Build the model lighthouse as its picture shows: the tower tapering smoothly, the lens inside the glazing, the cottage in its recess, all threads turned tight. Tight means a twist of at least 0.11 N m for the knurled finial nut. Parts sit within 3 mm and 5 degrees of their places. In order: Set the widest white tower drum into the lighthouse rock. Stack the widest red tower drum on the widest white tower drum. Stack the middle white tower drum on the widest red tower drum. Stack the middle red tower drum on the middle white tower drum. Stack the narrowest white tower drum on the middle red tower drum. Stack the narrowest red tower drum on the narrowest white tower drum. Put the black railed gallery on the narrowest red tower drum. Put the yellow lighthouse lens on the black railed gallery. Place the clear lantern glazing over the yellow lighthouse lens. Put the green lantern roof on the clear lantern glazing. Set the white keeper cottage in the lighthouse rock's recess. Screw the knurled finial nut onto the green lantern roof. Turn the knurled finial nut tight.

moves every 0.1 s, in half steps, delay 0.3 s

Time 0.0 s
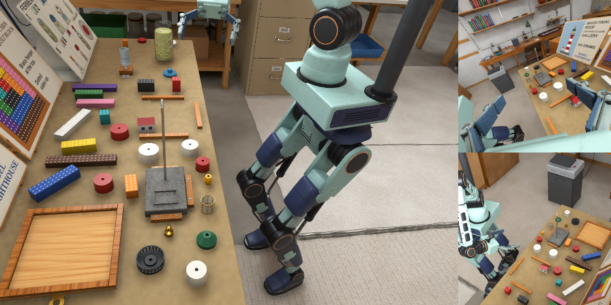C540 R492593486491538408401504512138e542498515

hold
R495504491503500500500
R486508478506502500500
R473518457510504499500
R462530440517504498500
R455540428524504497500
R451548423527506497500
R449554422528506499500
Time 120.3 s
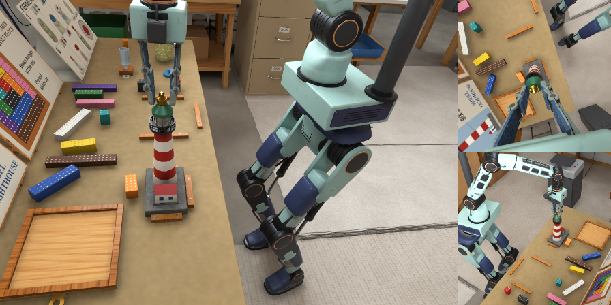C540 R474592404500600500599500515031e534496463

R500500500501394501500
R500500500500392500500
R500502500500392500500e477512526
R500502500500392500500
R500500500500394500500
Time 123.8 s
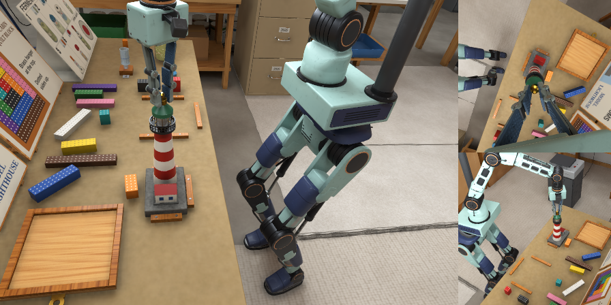C540 R474592404500600500427500432019e542495452

R501500499499610499500
R501500499497608500500
R501500499500600500500
R501500499500562500500
hold
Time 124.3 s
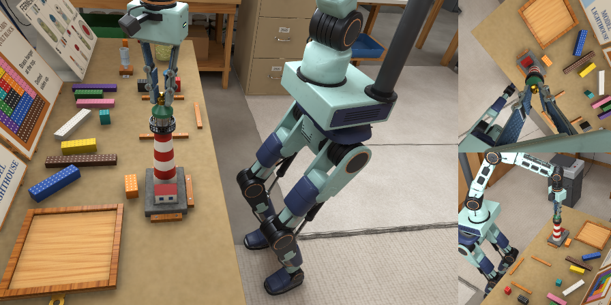C540 R474592404500600500408500538019e545495448

hold
hold
R501500499500498500512
R501500499500488500500
R501500499500450500500
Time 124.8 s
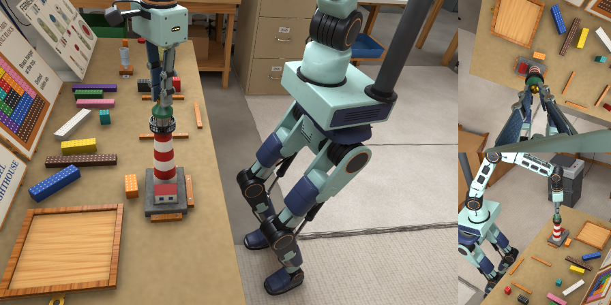C540 R474592404500600500429500570019e546495447

R499500501500412500500
R499500501501396501500
R499500501501392501500
R500500500500392500500
R500500500500392500500
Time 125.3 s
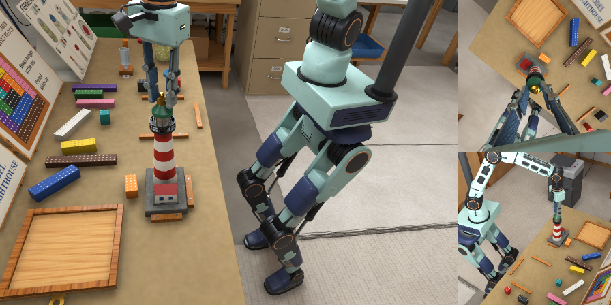C540 R474592404500600500405500531031e545495448

R500500500501392501500
R500500500501394501500
R499500501500394500500
R499500501501394499500
R500500500501392501500
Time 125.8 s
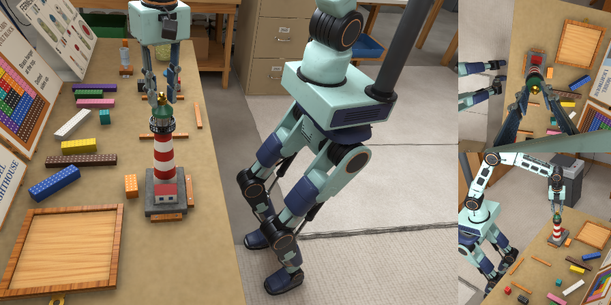C540 R474592404499600500425500434031e542494452

R501500499500392500500
R500498500500392500500
R499500501500394500500
R500500500501392501500
R500500500501392501500
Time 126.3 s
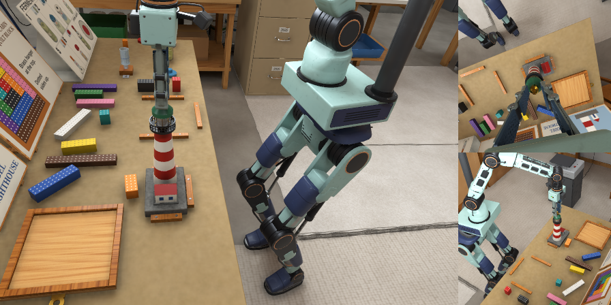C540 R474592404500600500518500402031e540494456

R500500500501392501500
R500502500501392499500
R500502500501392499500
R500500500500392500500
R500498500501392501500e485506522
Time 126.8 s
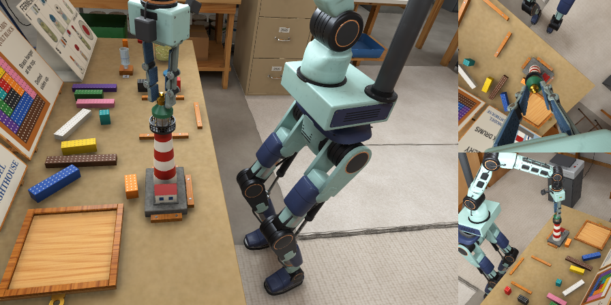C540 R474592404500600500593500464031e537495460

R500500500501394501500
R500502500500394500500
R501500501500392500500
R501500501500392500500
R500500500500392500500
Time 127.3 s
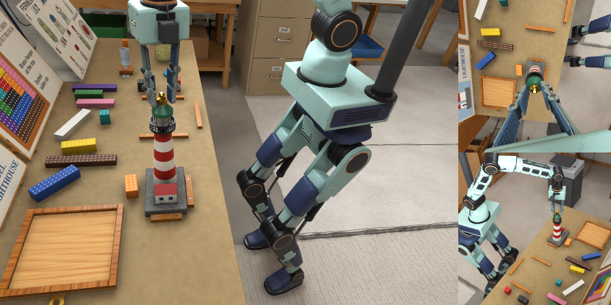C540 R474592404500600500579500561031e532497465

R499500499500392500500
R500500500501392501500
R500500500501394501500
R499500501500402500469
R499500501500438500500
